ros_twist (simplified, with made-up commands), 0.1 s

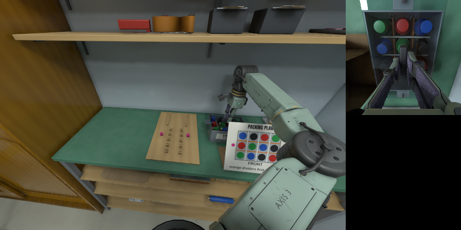R 788 -239 116, 0 0 -100, 100 -1 0, 13. Base. Camera 243 9 527, 80 9 -60, 11 -99 0

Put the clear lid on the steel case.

twist: {linear: {x: 0.000, y: 0.000, z: 0.000}, angular: {x: -0.04, y: 0.00, z: -0.01}}
gripper: {position: 0.024}
cmd_vel: {linear: {x: 0.000, y: 0.000}, angular: {z: 0.00}}
